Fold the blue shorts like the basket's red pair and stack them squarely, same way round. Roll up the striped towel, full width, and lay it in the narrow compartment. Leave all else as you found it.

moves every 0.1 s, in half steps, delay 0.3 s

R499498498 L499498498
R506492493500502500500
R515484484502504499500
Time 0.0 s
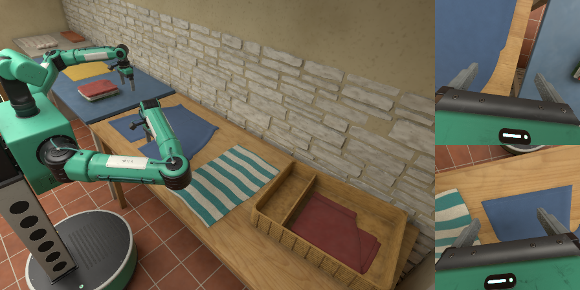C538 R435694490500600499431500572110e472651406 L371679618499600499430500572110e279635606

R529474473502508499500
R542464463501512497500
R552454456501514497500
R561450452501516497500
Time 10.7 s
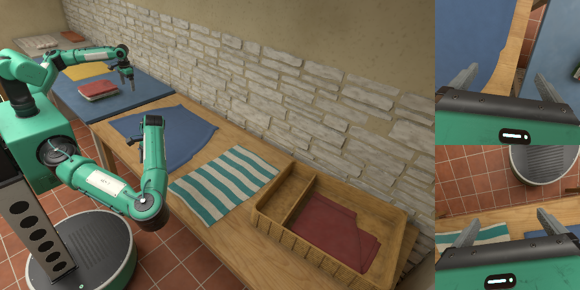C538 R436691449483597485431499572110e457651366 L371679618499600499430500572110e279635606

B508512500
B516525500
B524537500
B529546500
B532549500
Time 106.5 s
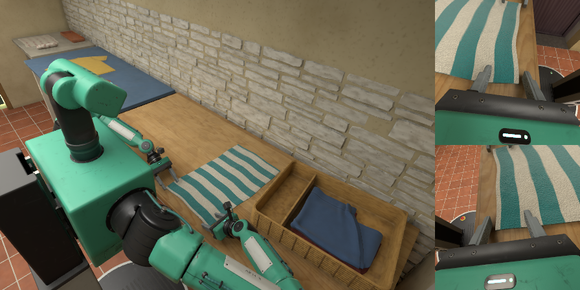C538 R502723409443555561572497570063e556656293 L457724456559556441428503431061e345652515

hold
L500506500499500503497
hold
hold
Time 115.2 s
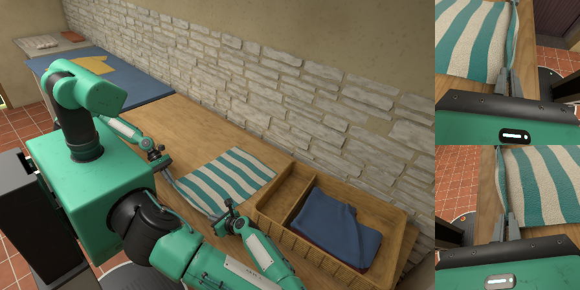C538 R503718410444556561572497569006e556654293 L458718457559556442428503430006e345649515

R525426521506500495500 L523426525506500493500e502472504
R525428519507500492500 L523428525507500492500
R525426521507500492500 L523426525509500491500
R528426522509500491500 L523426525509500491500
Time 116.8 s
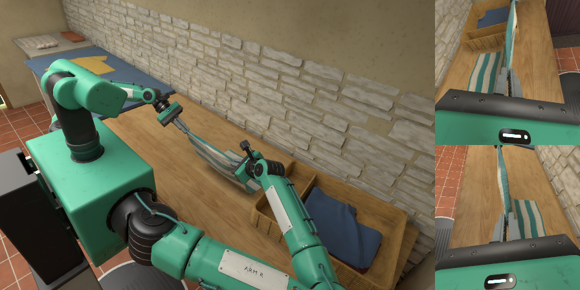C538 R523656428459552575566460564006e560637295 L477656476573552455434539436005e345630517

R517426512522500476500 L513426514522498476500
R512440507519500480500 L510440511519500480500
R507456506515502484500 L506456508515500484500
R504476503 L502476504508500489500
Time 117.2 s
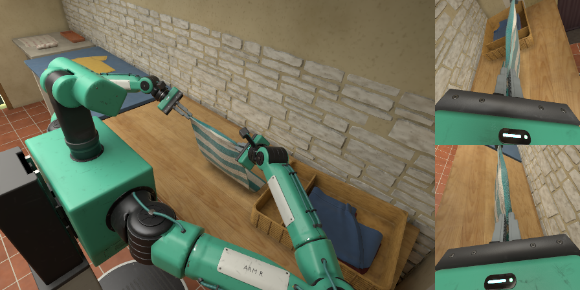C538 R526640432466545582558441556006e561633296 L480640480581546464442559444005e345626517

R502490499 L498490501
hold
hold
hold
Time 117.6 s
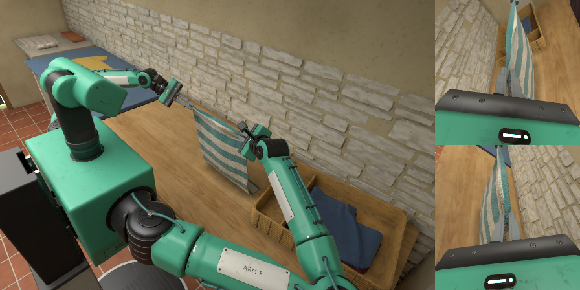C538 R528631434471540587551430550006e561631297 L482631481586540468448570450005e345625517

hold
hold
hold
hold
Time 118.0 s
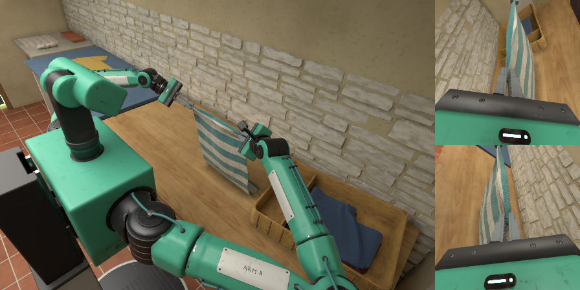C538 R529630434471540587551430549006e561631297 L482630481586540468449570450005e345625517

hold
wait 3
R499498498506500495500 L498500501506500495500
R499498498510500489500 L498498501510500489500
R500500496516500482500 L497498499517500483500
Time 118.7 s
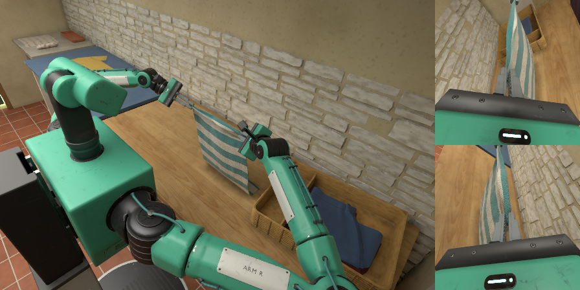C538 R528630434471540587551430549006e561631297 L482630481586540468449570450005e345625517

R501500497520500477500 L497498499521500479500
R501500497524500476500 L498500501524500476500
R501498497526500475500 L498500501527500472500
R501500497527500472500e492504482 L498498501526498470500
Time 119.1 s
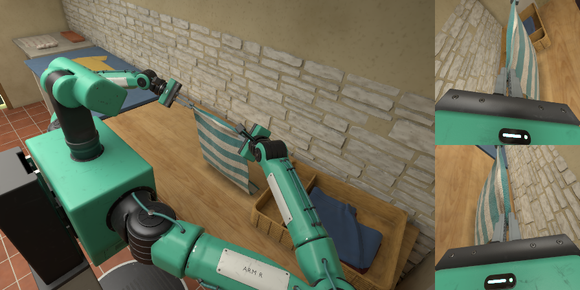C538 R528630434474536589546423545006e561632295 L482630481588536470454577455005e344626516

R499498498527500472500 L498498501527498472500e484504494
R499498498525502473500 L498498501527500472500
R499498498526502475500 L497496499527500472500
R501498497527500472500 L497498499525500473500
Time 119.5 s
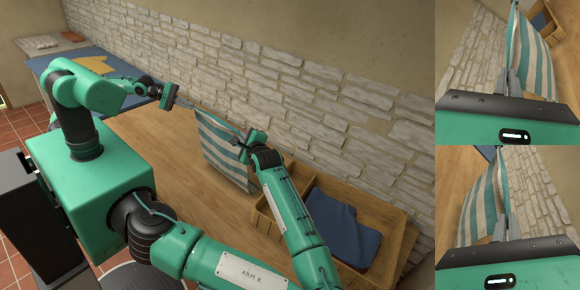C538 R529630434479524595531410530006e559633292 L483630482594524476469590470005e340628515

R501500497527500472500 L497496499525500473500
R499500498525500473500 L497498499527500472500
R499500498525500473500 L497498499527500472500
R498498496527500472500 L497498499527500472500
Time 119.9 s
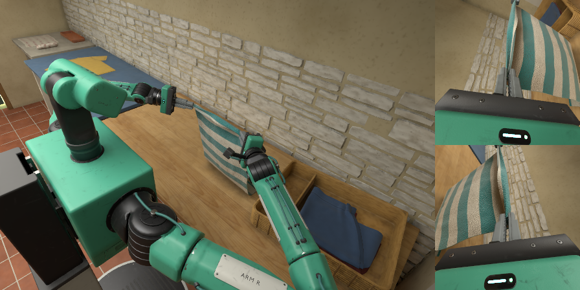C538 R529630434482510598512401512006e558636290 L483630482597510479487598488005e338630514

R498498496528500474500 L497498499526500470500
R498498496526500475500 L498496501526500470500
R499498498525500473500 L498496501527500472500
R499498498525500473500 L497496499525498473500
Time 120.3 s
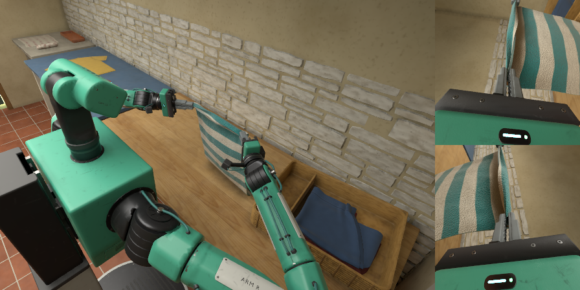C538 R529630434482495598493400493006e557645289 L483630481598495479506600507005e339642514

R499498498526502475500 L497496499525498473500
R498498496526502475500 L497498499525500473500
R498498496528500474500 L497496499527500472500
R501498497528500474500 L496496500525500473500
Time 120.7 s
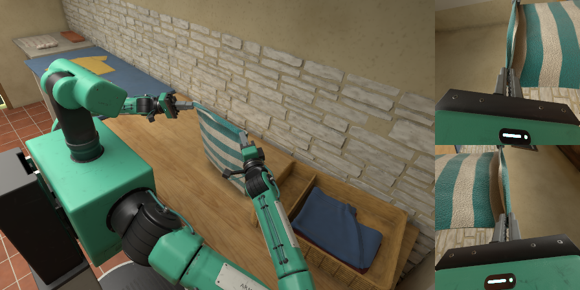C538 R529629434479481596474407476006e554658291 L483629481595480477525594525005e340657511

R499498498525500473500 L496498500525500473500
R498498496525500473500 L497498499524500471500
R498496496526500475500e488542521 L496496497526500470500
R498498496524500476500 L497496499525500473500
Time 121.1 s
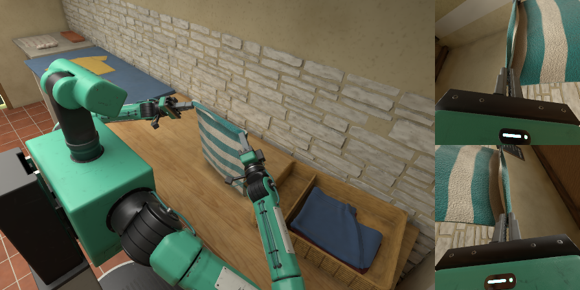C538 R529629434475467591458419459006e551669294 L483629481590468472542581541005e343669508

R498498496522500476500 L497496499524500476500e523540487
R498496496520500482500 L496496497518500481500
R498496496516500486500 L496498497513500485500
L496498497507500490500
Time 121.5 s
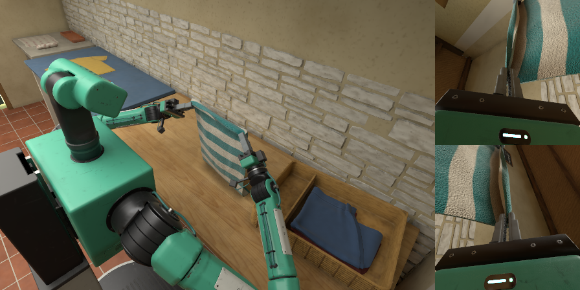C538 R528629434467457584444437446006e549676297 L482629481583456465556563554005e347677505

L497498499
R499498498
hold
hold
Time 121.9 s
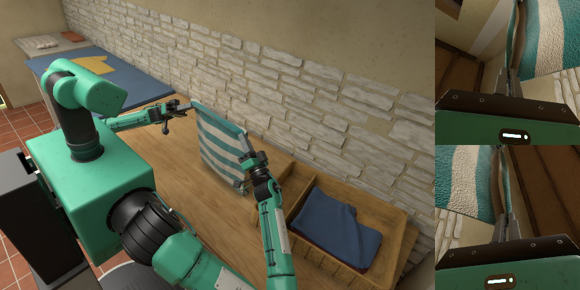C538 R528629434462452579438450440006e548680300 L482629481578452460562551560005e350683503

hold
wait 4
R498498496505500496500 L497496499505500496500
R498498496510500489500 L497496499510500489500
R499498498517500483500 L497496499517500483500
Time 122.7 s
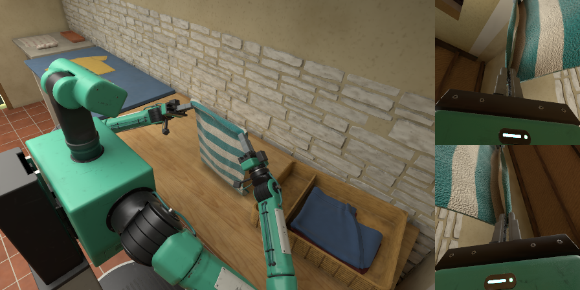C538 R528629434463452579438450440006e548680300 L482629481578451460562550560005e351683503

R499498498521500479500 L497496499520500477500
R499498498524500476500 L497496499523500474500
R498496496526500475500 L496496497525500473500
R498496496526500475500 L495496498525500473500
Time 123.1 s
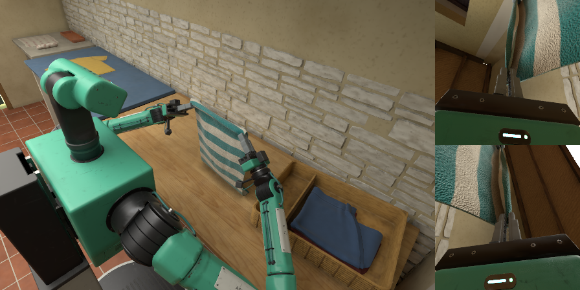C538 R528629434458449575434461436006e548682302 L482629481574449456566540564005e353685503

R498496496526500475500 L495496498525500473500
R498496496525500473500 L496496497527502472500
R498496496525500473500 L496496497527502472500
R498496496526500475500 L496496497525500473500
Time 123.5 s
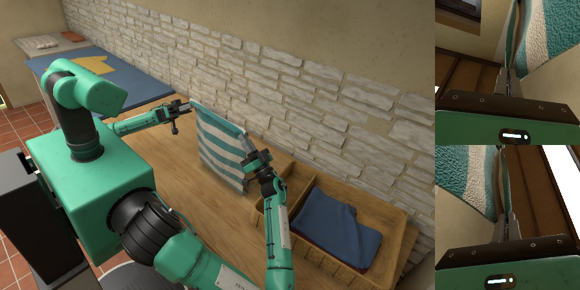C538 R528629433448445565429486431006e548686308 L482629481564444447571515569005e359689502

R498496496526500475500 L496498497525500473500
R497496495526500475500 L497496499525500473500
R498496496527500472500 L496496500527502472500
R498496496527498472500 L495496498527502472500
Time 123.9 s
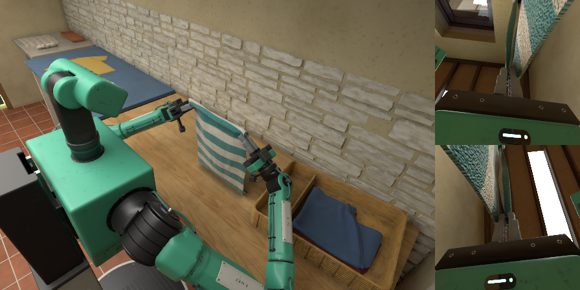C538 R528629433438444555428512431006e548688315 L482629481553444436571488569005e366691502

R498496496525498473500 L496496497527500472500
R498496496526500475500 L496496497525500473500
R498496496526500475500 L495496498525502473500
R498496496526500475500 L495496498525502473500
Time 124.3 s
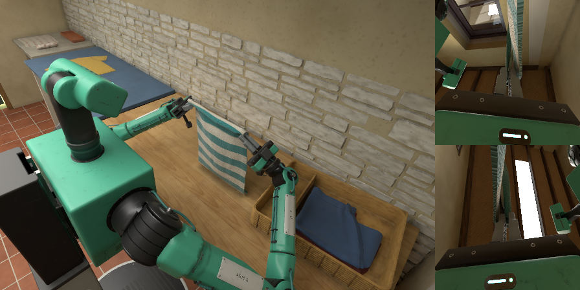C538 R528629433427448545434538436006e549688322 L482629481543448426567462564005e373692502

R498496496525500473500 L497496499527500472500
R498496496525500473500 L497496499527500472500
R497496495527498472500 L495494498527502472500
R498496496527498472500 L495496498525502473500
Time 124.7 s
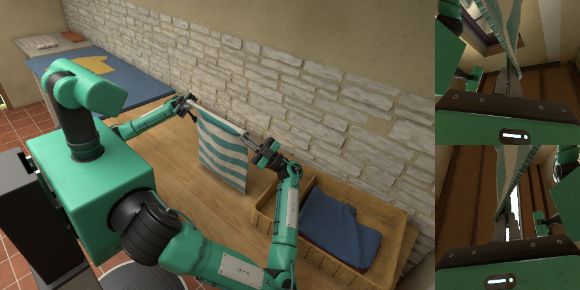C538 R528630433418455536443561445006e550688328 L482630481533455417557439555005e380691503

R498496496525500473500 L496496497525500473500
R498496496526500475500 L497496499527500472500
R497496495526500475500 L496496497527502472500
R498496496526500475500 L497496499526502475500
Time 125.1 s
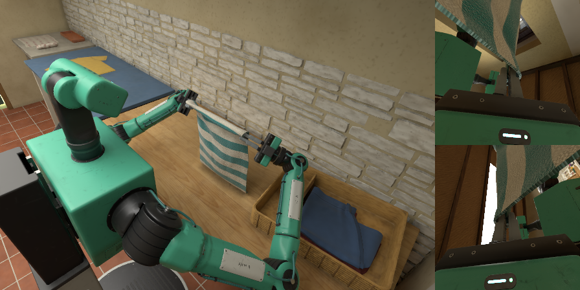C538 R527630433410467529457580458006e552685335 L482630481526466410544421542005e386689505

R498496496523500474500e505488529 L496496497524502476500
R498496496519498480500 L495496498519500480500
R498496496513498485500 L496496500513500485500
L496496500509502491500
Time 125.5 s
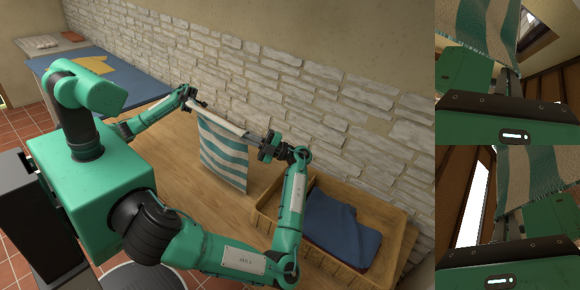C538 R527630433405479524472593474006e553683339 L482630480520479404528408526005e392685507

R499494498503500496500
hold
L496494497
hold
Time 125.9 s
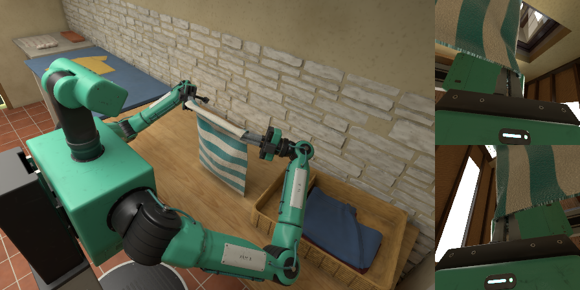C538 R527630433404485522481596481006e554682343 L481630480518485403519404518005e394683508

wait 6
R498496496505500496500 L497496499504500494500
R498496496510500489500 L497496499510500489500
R498494496517500483500 L495494498517500483500e520490504
R498496496520500477500 L495494498523500478500
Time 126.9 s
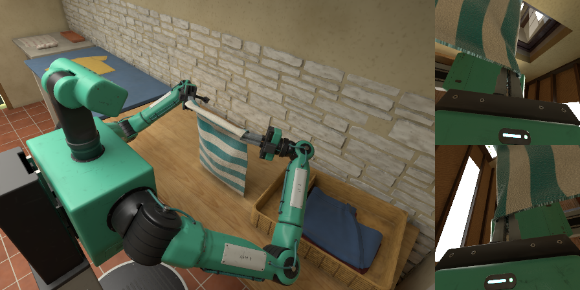C538 R527630433404485522481597482006e554682343 L481630480518485403519404518005e394683508

R498496496523498474500 L496496497526502475500
R498494496525498473500 L497496499527502472500
R498496496525500473500 L497496499527502472500
R498496496527500472500 L497494499527500472500
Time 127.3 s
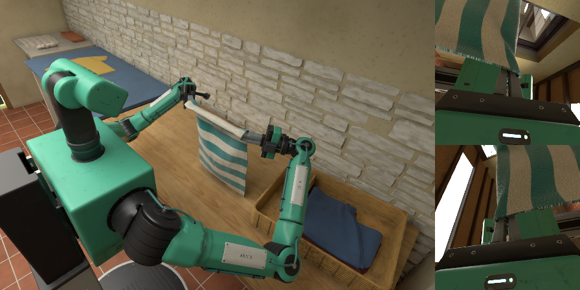C538 R527630433403494521492599492006e555680345 L481630480518494402508401508005e397682508

R498494496527500472500 L496494497527500472500
R498494496527500472500 L495496498527500472500
R498494496527500472500 L496496497527502472500
R498496496527498472500 L497496499527502472500
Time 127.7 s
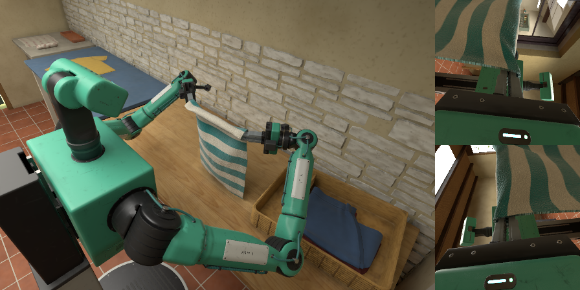C538 R527630433403509521511599511006e556676347 L482630480518508402489401490005e400679510

R498496496525498473500 L497496499528500474500
R499496498527500472500 L497496499529500473500
R499494498527500472500 L497494499529500471500
R498494496525500473500 L497494499527500472500
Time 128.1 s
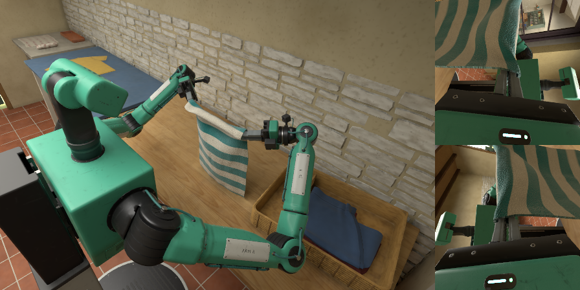C538 R527630433406523524530591529006e557673348 L482630480521523405470409472005e401676511

R498496496525500473500 L497496499527500472500e492480511
R498496496527500472500 L496496497528502474500e481474516
R499496498527500472500 L495496498528502474500
R499494498527500472500 L497496499527500472500
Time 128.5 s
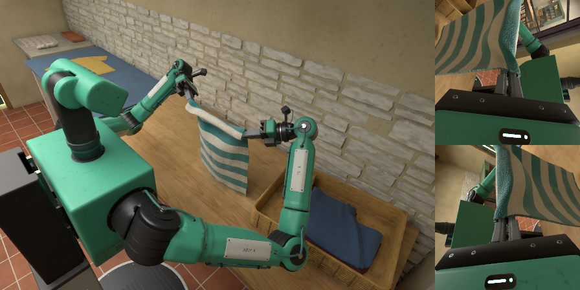C538 R527630433412536530546577545006e558671349 L482630481527536411454423455005e401673512

R501494497527500472500 L497494499527500472500
R500494496527500472500 L497494499528500474500
R498496496527500472500 L497494499529500473500
R498496496525500473500 L497496499529500471500
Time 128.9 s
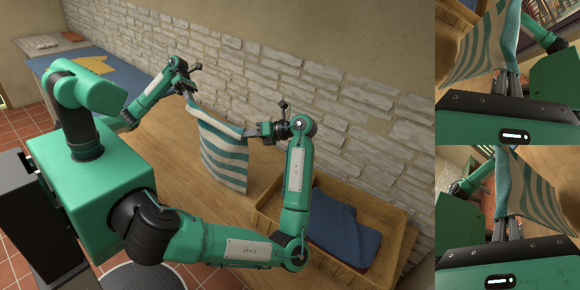C538 R528630433420546538559556558006e559670348 L482630481535546418441443443005e398670514

R499494498525500473500 L497496499527500472500
R499494498527500472500 L497496499527500472500
R499494498527500472500 L497494499527500472500
R498496496527500472500e498508490 L497494499527500472500
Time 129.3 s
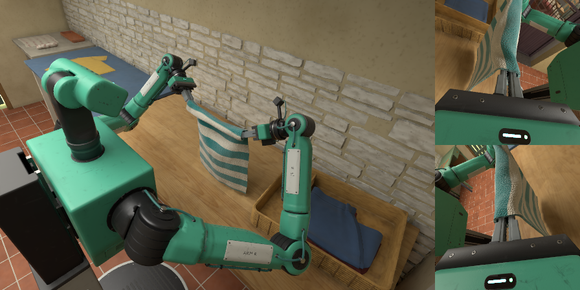C538 R528630433429553547568532566006e559670345 L482630481544553428432467434005e396670515

R498496496527500472500 L497496499528500474500
R498496496525500473500 L497496499528500474500
R499494498527500472500 L497494499527500472500
R499494498527500472500 L498494496527500472500
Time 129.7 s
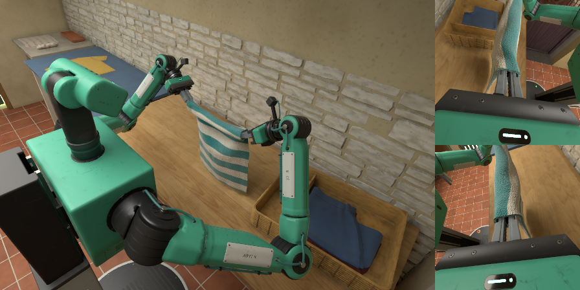C538 R528630433440556557572506570006e559671343 L482630481555556438428494431005e393671515

R498494496525500473500 L496494497528500474500
R498494496524500476500 L497494499526500475500
R496496497519500480500 L497496499519500480500
R498496496513500485500 L496496497515500484500
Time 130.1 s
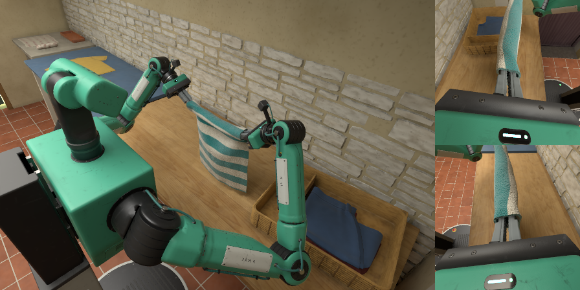C538 R528630434451555568570479568006e558673340 L482630481566555449430521432005e390673514

R499494498507500492500 L496496497509500491500
hold
hold
hold
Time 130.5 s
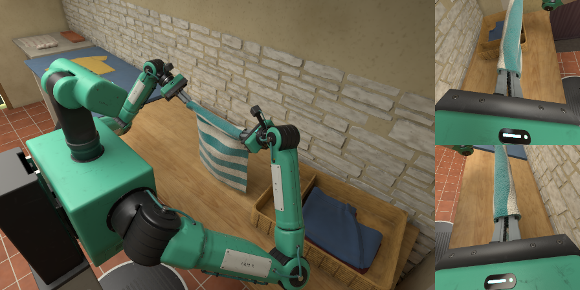C538 R528630433459551575566460564006e558675337 L482630481574551456434540436005e387675513

hold
hold
hold
hold
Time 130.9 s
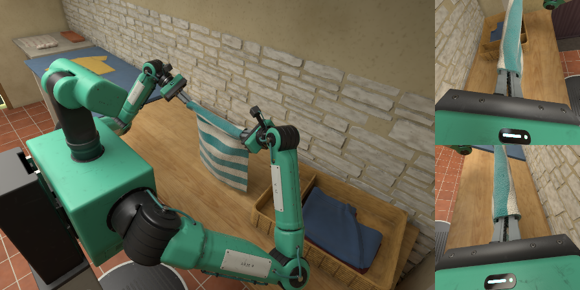C538 R529630434459551576565458563006e557676337 L482630481574551457435542437005e387676513

hold
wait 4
B500505500
B500516500
B500530500
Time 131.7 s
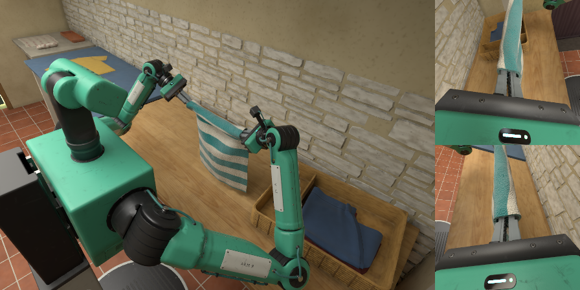C538 R529630434459551576565458563006e557676337 L482630481574551457435542437005e387676513

B500543500
B500553500
B500560500
B500564500
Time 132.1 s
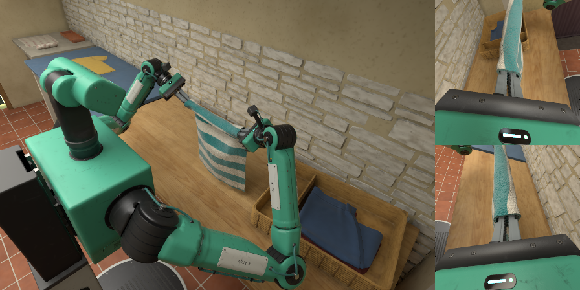C538 R525630437459550576565458563006e553675341 L479630485574552457435542437005e382676517

B500565499
R498498496 B500562499
B500555500
B500548501
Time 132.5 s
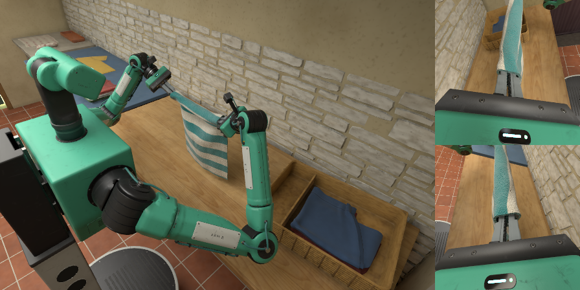C538 R507629455459551576565458563006e536675359 L461630503574551457435541437005e365676535

B500536500
B500523500
B500510500
hold
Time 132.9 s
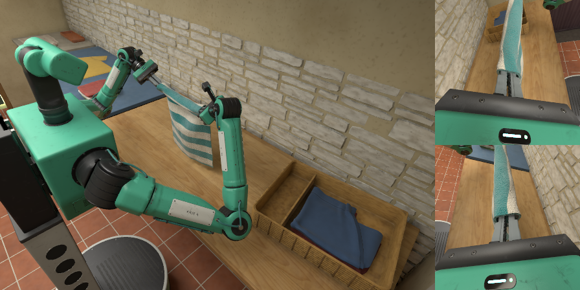C538 R490629473459551576565458563006e520675376 L444630521574551457435542437005e349675552

hold
hold
hold
hold
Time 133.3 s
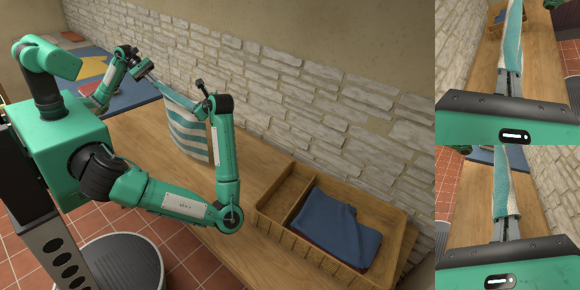C538 R486630477459551576565458563006e516676380 L440630525574551457435541437005e345675557

hold
hold
R499498498 L499498498500500500500
hold
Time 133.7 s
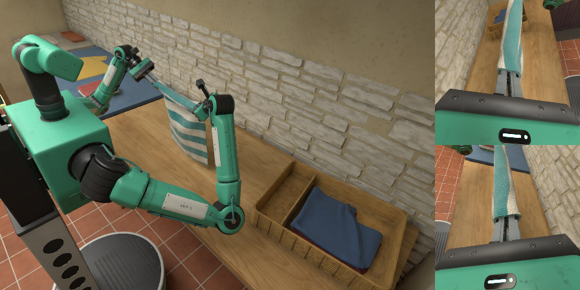C538 R486629477459551576565458563006e516675380 L440630525574551457435541437005e345675556

hold
R498498496
hold
hold
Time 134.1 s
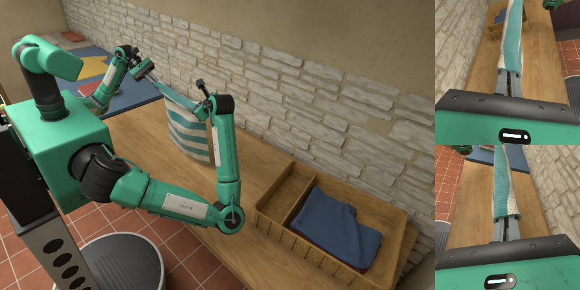C538 R486630477459551576565458563006e516675380 L441630524574551456434541437005e345675556

hold
hold
hold
hold
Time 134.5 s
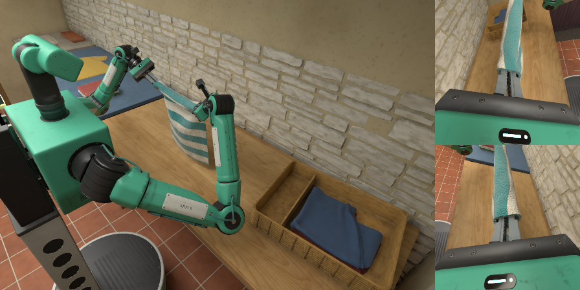C538 R486629477459551576565458563006e516675380 L441630524574551456434541437005e345675556

hold
hold
hold
hold
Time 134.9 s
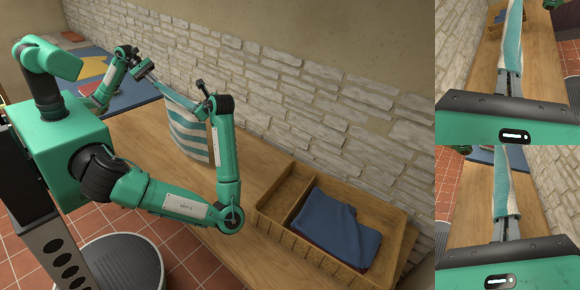C538 R486630477459551576565458563006e516675380 L441630524574551456434541437005e345675556

hold
hold
hold
hold
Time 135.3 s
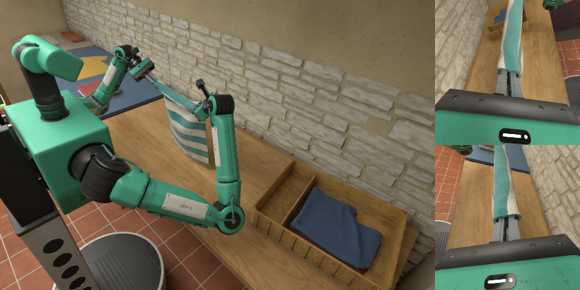C538 R486630477459551576565458563006e516675380 L441630524574551456434541437005e345675556

hold
R479496479 L477496480502500499500
R458496458502500499500 L456496459
R441496439 L437496441
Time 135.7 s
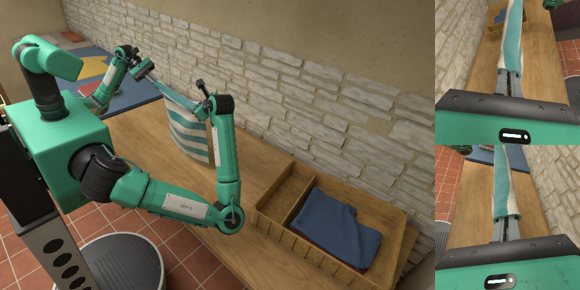C538 R486630477459551576565458563006e516675380 L441630524574551456434541437005e345675556

R435498436 L432498435
R440502442 L439502440502502499500
R451504452 L449504453
R467506467e494508483 L466506470
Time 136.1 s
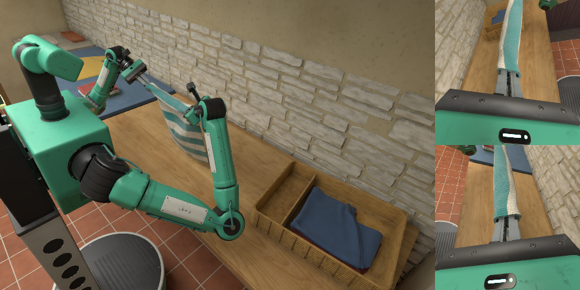C538 R477629468459550576565458563006e515676375 L431629516574551457435542437005e340676556

R480506481e494508492 L481508482
R500514500e492514497 L500516500e498518490
R519524518e488520499 L517524518
R535536532e484528503 L536534534
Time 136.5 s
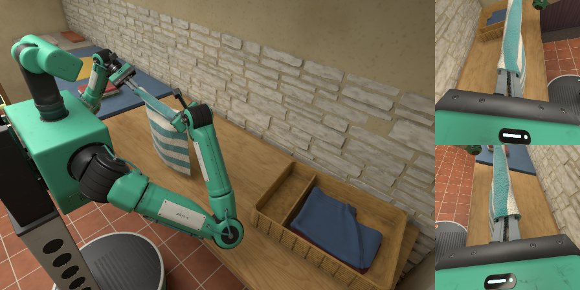C538 R468630459459550576565458563006e515677369 L422630507574551457434542437005e333676556

R546544542 L545542545
R545546541 L543544544
R539544537 L537544538
R535546532 L533546533
